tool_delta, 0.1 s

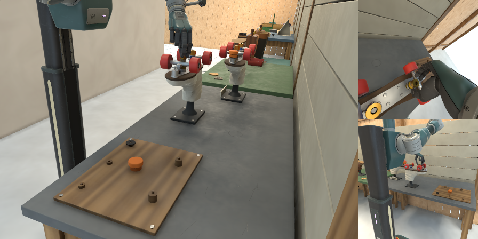R 22 161 978, 0 100 1, 24 1 -97, 32, tips 15 23 124, 24 70 126, 5 69 125, -10 40 59, -22 40 54. Base. Camera 1199, 2 40 92, 100 -5 0

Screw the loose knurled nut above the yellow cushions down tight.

R500501499500500446499t500500500i501500500m501501501r499500503l501499504 B500500500
